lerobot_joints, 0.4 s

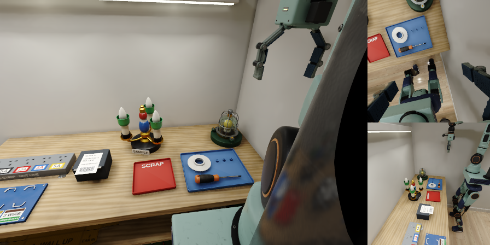R joints 29 -7 2 112 0 75 -28, 333 -156 453, 1 -1 -100, 1 -100 1, 138. Torso joints 453. Base. Camera -81 173 580, 85 -13 -51, -14 -99 2
{"j1.pos": 28.8, "j2.pos": -6.9, "j3.pos": 1.6, "j4.pos": 111.7, "j5.pos": 0.0, "j6.pos": 74.7, "j7.pos": -27.7, "grip.pos": 100, "t1.pos": 453.2, "forward.pos": 0.0, "left.pos": 0.0, "turn_left.pos": 0.0}

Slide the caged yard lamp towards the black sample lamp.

{"j1.pos": 28.8, "j2.pos": -7.0, "j3.pos": 1.7, "j4.pos": 111.7, "j5.pos": 0.0, "j6.pos": 74.7, "j7.pos": -27.6, "grip.pos": 100, "t1.pos": 453.2, "forward.pos": 6.2, "left.pos": -13.5, "turn_left.pos": 0.0}
